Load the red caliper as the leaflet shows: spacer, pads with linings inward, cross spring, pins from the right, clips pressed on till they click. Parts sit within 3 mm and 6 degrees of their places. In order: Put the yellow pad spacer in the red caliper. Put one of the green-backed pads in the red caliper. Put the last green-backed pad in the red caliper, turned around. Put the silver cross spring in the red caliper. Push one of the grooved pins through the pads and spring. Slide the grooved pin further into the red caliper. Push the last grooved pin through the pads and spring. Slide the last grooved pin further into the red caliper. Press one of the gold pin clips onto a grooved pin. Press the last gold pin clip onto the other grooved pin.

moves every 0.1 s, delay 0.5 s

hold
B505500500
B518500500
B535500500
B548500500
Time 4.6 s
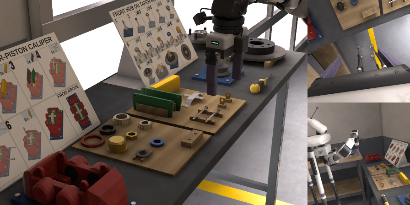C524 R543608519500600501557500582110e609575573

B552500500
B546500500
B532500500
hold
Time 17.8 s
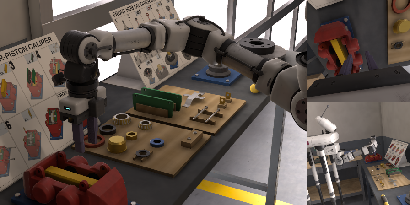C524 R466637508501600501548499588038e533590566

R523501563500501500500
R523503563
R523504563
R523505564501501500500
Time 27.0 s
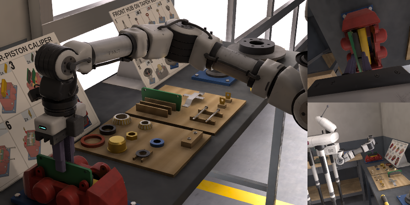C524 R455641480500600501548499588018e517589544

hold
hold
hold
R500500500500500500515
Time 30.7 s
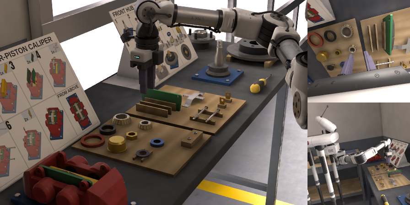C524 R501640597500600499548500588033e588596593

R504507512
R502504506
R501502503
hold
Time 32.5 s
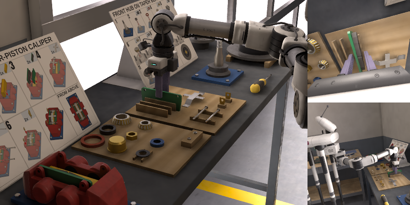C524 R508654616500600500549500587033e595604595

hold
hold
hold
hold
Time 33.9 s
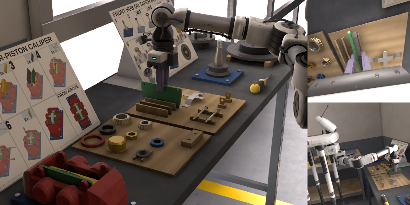C524 R508646616500600500549500587018e595601594

hold
R495493486500502500500
R489488470500505500500
R482484453500515500500
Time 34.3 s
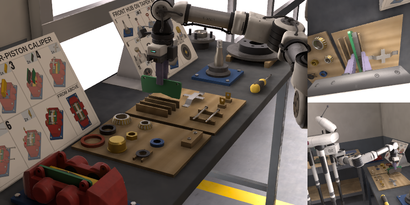C524 R508643616500600500549500587018e594599594

R480485445500526499500
R477487440499535500500
R477488439499541500500
R477489439499546500500
R477489439499549500500
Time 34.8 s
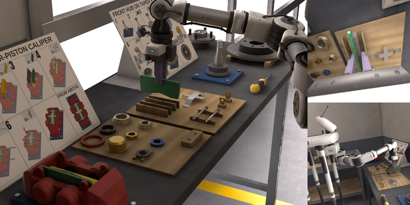C524 R505640606500600500556500583018e592596594

R477489439499552500500
R477490439500555500500
R477491439500557500500
R477492439500557501500
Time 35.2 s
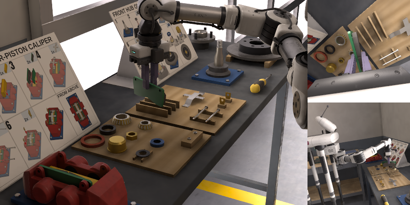C524 R497636585500600500587500549018e584590591

R477491441499556501500e465481480
R478492442499554500500e461492481
R478493441499554500500e455510484
R477493440500553500500e452512480
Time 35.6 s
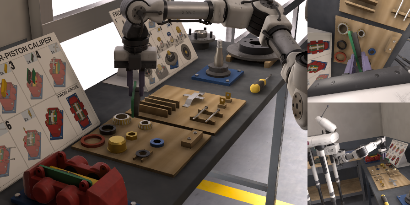C524 R488633561500600500598500479018e571580586

R477494439500551500500e452510475
R477494439500548500500e455502469
R478495440500543500500e459496464
R478496443500538500500e462496463
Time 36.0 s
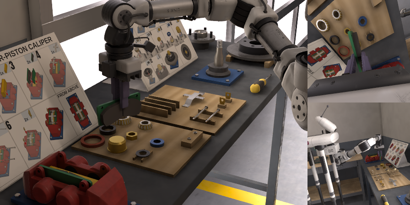C524 R479630538500600500556500417018e556577578

R481498449500530500500e465504466
R484499457500522501500e472506471
R489501469500512500500
R492500480500505500500
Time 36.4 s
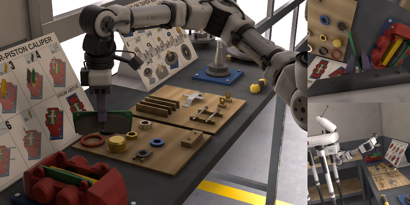C524 R469628513500600501490501400018e538578566

R496500489
R498500494
hold
hold
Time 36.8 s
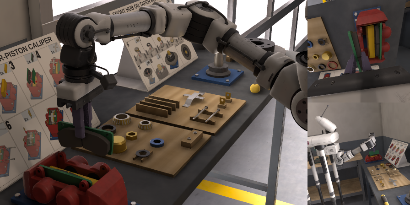C524 R462628494500600501454501411018e526580554

R500498500
hold
hold
R501505500
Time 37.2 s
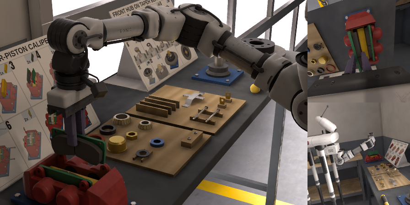C524 R460629489501600501452501412018e524580551

R502512500500500501500
R502520501
R502522501
R501523501
R501521500
R501517501
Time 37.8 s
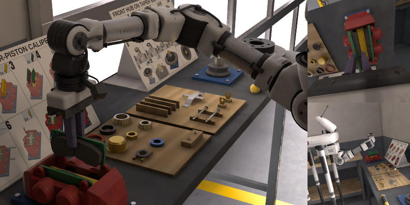C524 R461632489500600501452501412018e524581552

R501513500
R500507500
R500503500
hold
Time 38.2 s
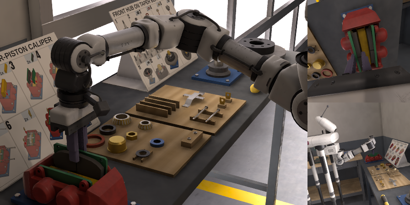C524 R461640490500600501452501412018e524585554

R500500500
hold
hold
R500501500500500500515
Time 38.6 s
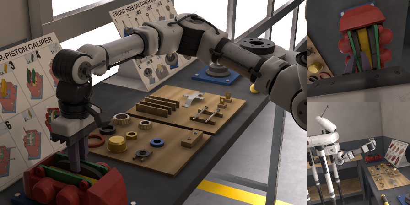C524 R461645490500600501452501412018e523587554

hold
hold
R500500500500500501500
hold
hold
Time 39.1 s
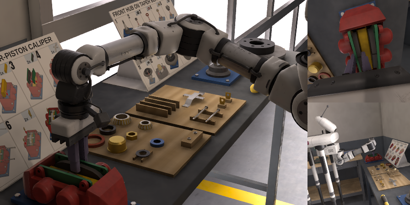C524 R461645490500600501452501412018e523587554

hold
hold
R500486500
R501473502
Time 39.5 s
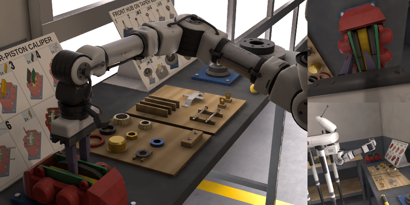C524 R461645490500600500452500412033e523587554

R507472513
R515483528500498500500
R523492544500494500500
R528496553500490499500
R531499557500487499500
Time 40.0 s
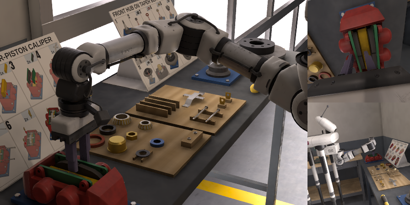C524 R461638490500600500452500412033e524585554

R531500558500484499500
R531502559500482500500e547512537
R531503558500481500500e548515534
R531504558500480500500e548517530
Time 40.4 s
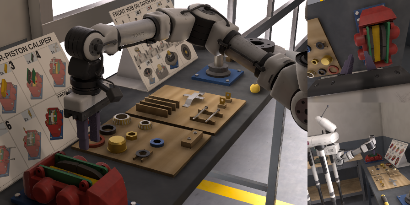C524 R471635508500600500461500408033e535582566

R531504558500478499500
R531505558501477499500
R531506558501477500500
R531506558500476500500
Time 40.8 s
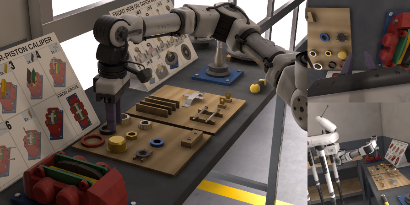C524 R482635528499600500481500402033e554587581

R531506559500476500500e550502508
R530507558500476500500e549500505
R531507558501476500500e544504503
R531508558501476500500
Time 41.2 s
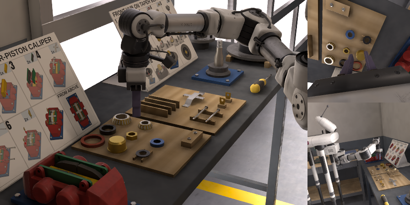C524 R494637552500600500512500401033e574593590

R531509558501477500500
R530510558500478500500
R530510558500479499500
R530511558501480499500
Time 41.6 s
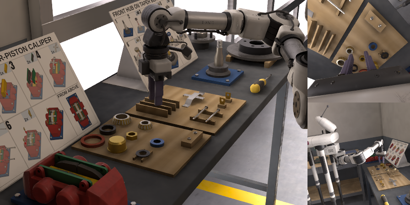C524 R508640578499600500547500412033e593595593

R530511557501481500500
R530512556501483501500
R529513554501486500500
R525513547501489500500
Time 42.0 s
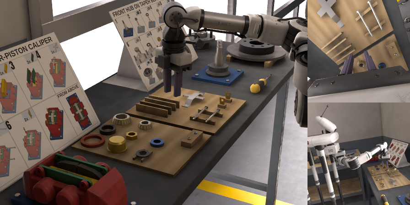C524 R518644598500600499569500427033e607601594

R520513538501492500500
R513511527
R509508518
R505505510
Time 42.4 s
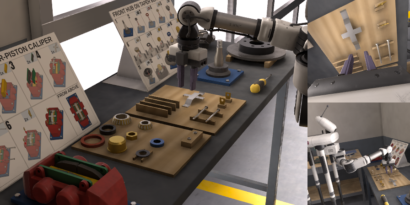C524 R530649620500600500584500445033e614605593

R503503506
R501502502
R500501501
hold
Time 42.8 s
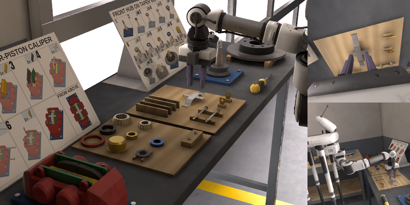C524 R537653633500600500587500451033e616607592

hold
hold
R499509500
R498518500
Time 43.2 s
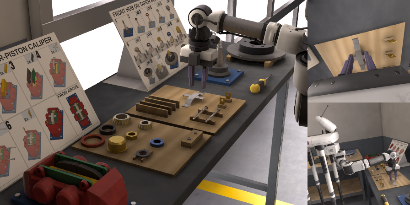C524 R537654634500600500587500451033e616607592

R499521499
R499515500
R500507500
R500502500
hold
R500500500500500500468
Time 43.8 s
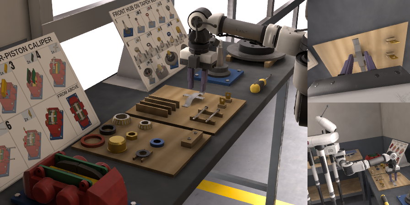C524 R537660634500600500587500451033e616610592

hold
R500500500
hold
hold
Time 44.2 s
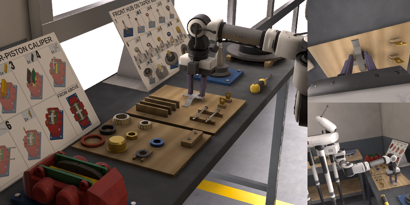C524 R537661634500600500587500451033e616611592

hold
R500498500
R500491500
R500483500
R500479500
R500480500
